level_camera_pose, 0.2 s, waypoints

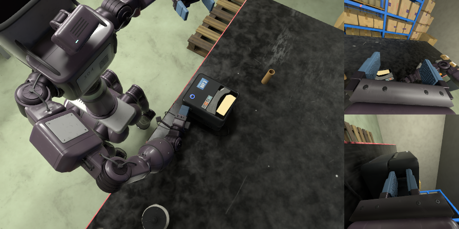R 66 1037 444, 35 -2 94, -5 -100 0, 24. L 88 597 621, 50 7 -86, -85 -12 -51, 94. Camera 1140, 0 93 38, 100 0 0
R516759361535498594495400500024 L522649405550507414415488449094

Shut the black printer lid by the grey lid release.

R517760361536501593498400502045
